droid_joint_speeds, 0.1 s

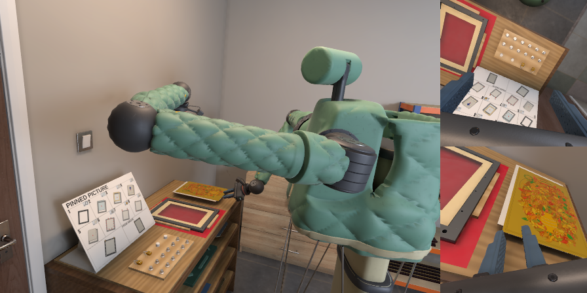R joints 41 92 -103 127 -42 -58 -86, 469 -576 92, 87 -21 -44, 6 -85 52, 24. L joints 99 21 -85 110 -79 95 -91, 633 -97 511, 0 0 -100, 0 100 0, 110. Torso joints 857. Base. Camera 317 983 794, 13 -96 -25, -99 -15 6

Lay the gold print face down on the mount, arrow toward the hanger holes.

[-0.15, 0.12, 0.01, -0.26, -0.56, 0.09, -1.13, 0.78, 0.00, 0.00, 0.00, 0.00, 0.00, 0.00, 0.00, 0.00, 0.000, 0.000, 0.000, 0.00]
